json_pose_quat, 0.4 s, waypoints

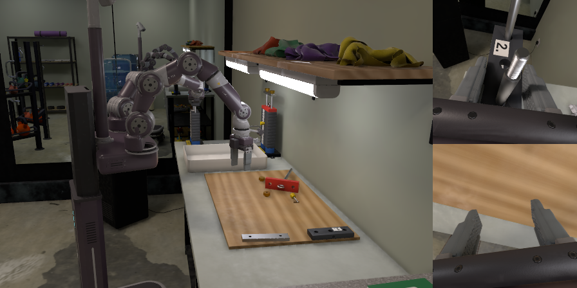R 434 -320 175, -1 0 -100, 19 -98 0, 70. L 601 603 300, 24 83 -50, 96 -28 -1, 50. Base. Camera -273 -1617 662, 40 88 -26, 91 -42 0
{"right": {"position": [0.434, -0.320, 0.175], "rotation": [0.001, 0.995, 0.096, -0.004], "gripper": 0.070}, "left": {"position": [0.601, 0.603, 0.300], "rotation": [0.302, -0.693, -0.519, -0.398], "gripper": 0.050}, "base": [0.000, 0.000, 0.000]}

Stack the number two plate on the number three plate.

{"right": {"position": [0.434, -0.321, 0.175], "rotation": [0.000, 0.995, 0.096, -0.004]}, "left": {"position": [0.601, 0.601, 0.261], "rotation": [0.303, -0.692, -0.518, -0.401], "gripper": 0.039}}
